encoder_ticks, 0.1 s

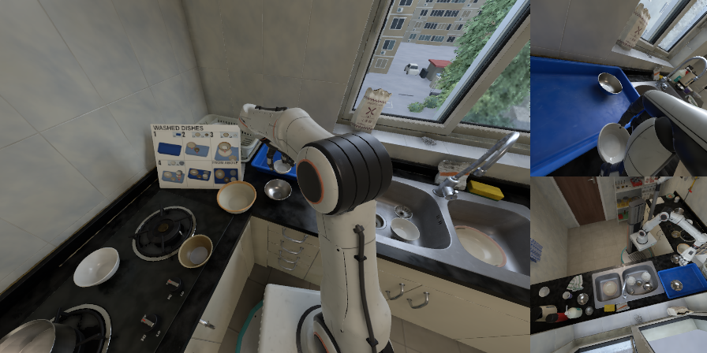R joints -29 23 87 -66 92 81, 635 166 940, 1 0 -100, 39 -92 1, 50, tips 21 16 176, 22 112 178, 9 62 90, -14 58 81, -31 59 73. Torso joints 411. Base. Camera 22 168 1480, 70 9 -71, 13 -99 0
1715,2315,3041,1302,3096,2966,50,21,16,176,22,112,178,9,62,90,-14,58,81,-31,59,73,411,0,0,2048

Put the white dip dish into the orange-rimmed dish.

1653,2306,3055,1298,3143,2992,35,22,27,176,23,102,177,9,64,89,-14,60,79,-30,59,73,411,0,0,2048
